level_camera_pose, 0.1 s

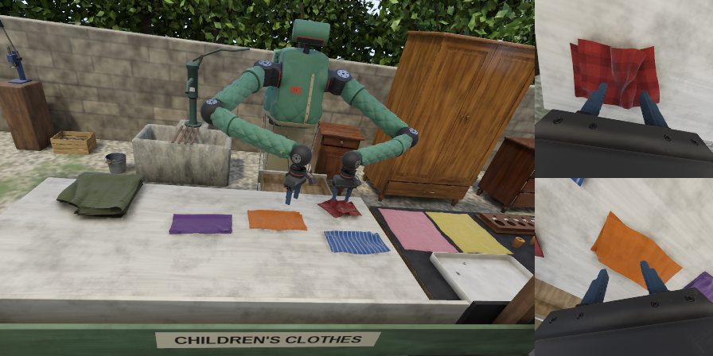R 189 640 990, 0 100 0, -59 0 -81, 57. L 455 702 1134, 0 100 -4, -99 0 -12, 57. Base. Camera 1565, 6 48 87, 99 -12 0
R547660498500600500441500419057 L614675534500600496401500488057 B500500500

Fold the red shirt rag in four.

R550659498500600500454500411057 L614675534500600496401500488061
